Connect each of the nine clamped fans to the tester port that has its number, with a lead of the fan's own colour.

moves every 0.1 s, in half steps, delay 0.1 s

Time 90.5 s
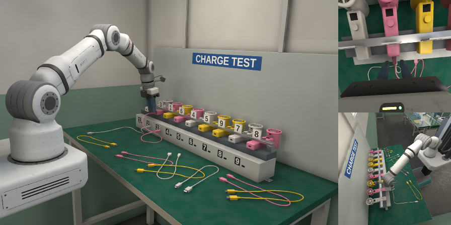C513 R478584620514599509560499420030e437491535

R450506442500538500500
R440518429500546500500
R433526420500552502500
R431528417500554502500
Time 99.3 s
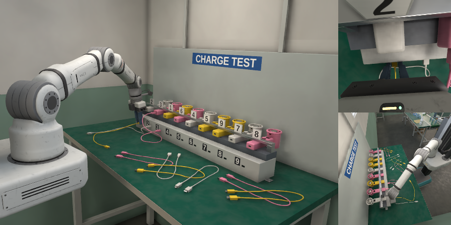C513 R461605634513599508561498421024e430512546

hold
R500498500500500500496
R496484499
R492470497500496500500
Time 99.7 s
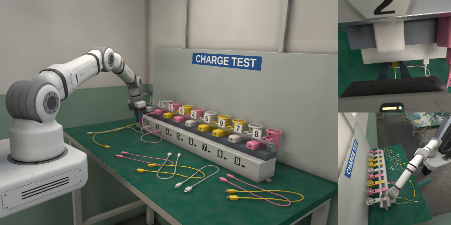C513 R461605634513599508561498421026e429512546

R481468491500482500500
R470478486500464500500
R458490484500448500500
R452498481500438498500
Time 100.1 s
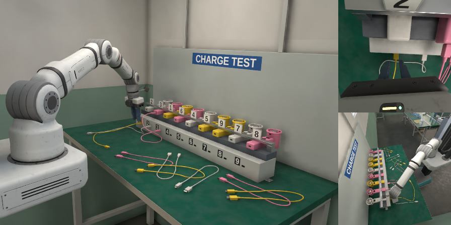C513 R457600633511599509571499429026e428505545

R450502481500434498500
R450502481500434500500
R450502481500434500500
R450502481500432500500
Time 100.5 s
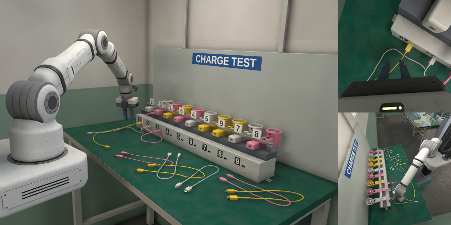C513 R447600629507599514595498468026e424496542

R448500480500432500500
R448502480500432500500
R450502481500432500500
R450502481500434502500
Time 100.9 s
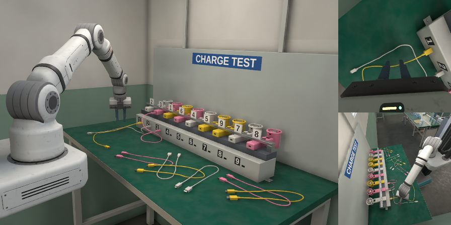C513 R435600624498599516597498522026e421490540

R450500483500434502500
R450500481500432500500
R450502481502432500500
R450504481500432500500
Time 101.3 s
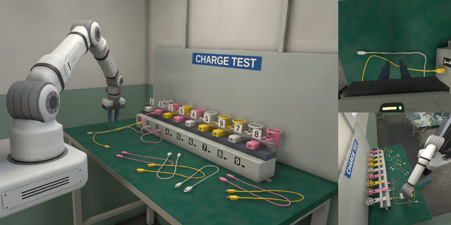C513 R426600621491599513580499560026e418488539

R450502481500432500500
R448502480500432500500
R450502481500434500500
R450502481500434500500
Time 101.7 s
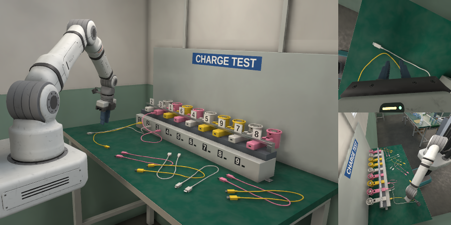C513 R414601616485599507536499593026e414487539

R448502480500432502500
R450500481500432502500
R450502483500434500500
R454504483498436500500
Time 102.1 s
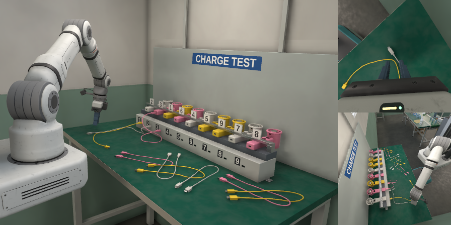C513 R404601612483598499489499599026e409487539

R464510487498442500500
R479516491500452500500
R491518495500464500500
R498514500500478500500
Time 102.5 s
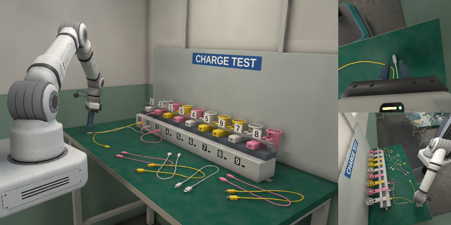C513 R397604610485599492452500588026e405489541

R500508500500490500500
hold
hold
R500500500500500500500
R502502500
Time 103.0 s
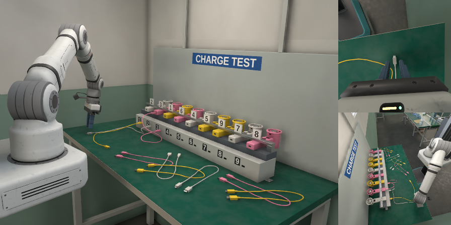C513 R397605610485598491445500584026e404491542

R502510500
R502520502
R502530502
R502534502
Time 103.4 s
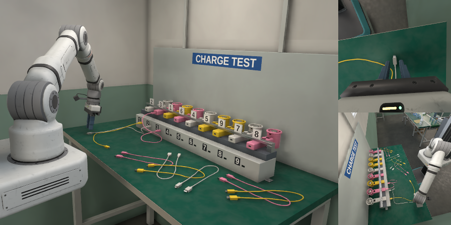C513 R397608610485598490445500584026e405492542

R502530500
R500520500
R500510500
hold
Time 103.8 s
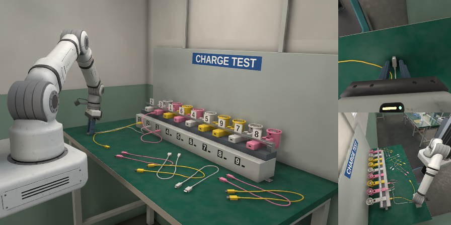C513 R398613611485598490445500584026e405496544

R500502500500500500474
hold
hold
hold
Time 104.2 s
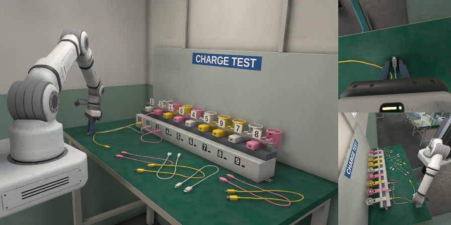C513 R398614610486598490445500584019e405497544

hold
hold
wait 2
R496502497 B501500500
R493502495 B503500500
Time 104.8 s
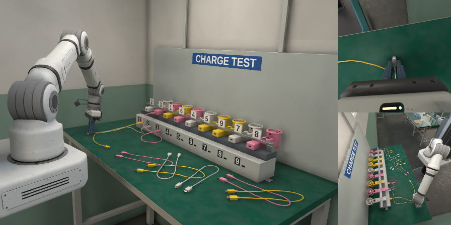C513 R398614610486598490445500584011e405497544

R488502488 B507500500
R484502484 B510500500
R482502481 B512500500
R480502481 B513500500
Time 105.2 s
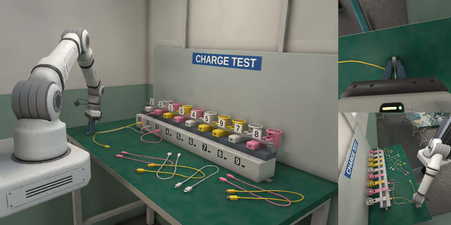C513 R398614610485598491445500584011e405495546

R481502479 B513500500
R482502481 B513500500
R484502484 B511500500
R490502488 B508500500
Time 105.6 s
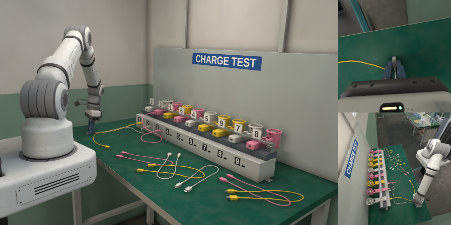C513 R398614610485598490445500584011e407492548

hold
hold
R500502500
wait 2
R500488500500506500500
